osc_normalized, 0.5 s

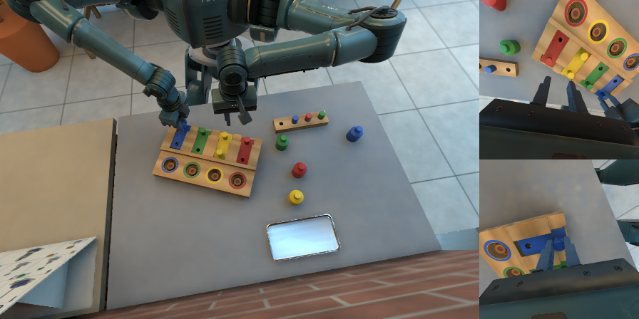R 357 -8 61, 0 0 -100, -100 -3 0, 20. L 356 196 172, 0 -1 -100, 37 -93 1, 32. Base. Camera 694 323 728, -36 -13 -92, -28 96 -3

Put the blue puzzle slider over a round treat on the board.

[0.023, 0.006, 0.006, 0.003, 0.004, 0.005, 0.81, 0.000, 0.000, 0.000, 0.000, 0.000, 0.000, 0.41, 0.000, 0.000, 0.000]
